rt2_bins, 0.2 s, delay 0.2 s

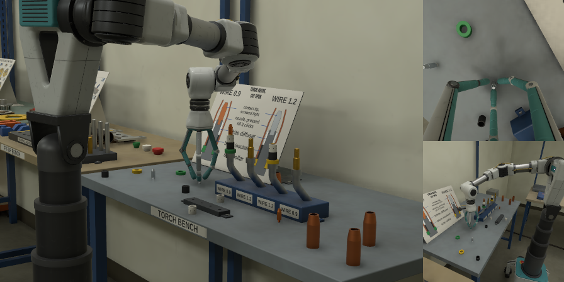R 567 109 23, 0 0 -100, 23 -97 0, 22, tips 0 -17 199, 15 9 199, -15 9 199. Base. Camera -884 -1366 482, 70 69 -17, 70 -71 1

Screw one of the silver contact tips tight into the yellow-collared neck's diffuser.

0 128 128 128 128 128 128 236 128 130 128 126 127 128 130 127 128 128 128 128
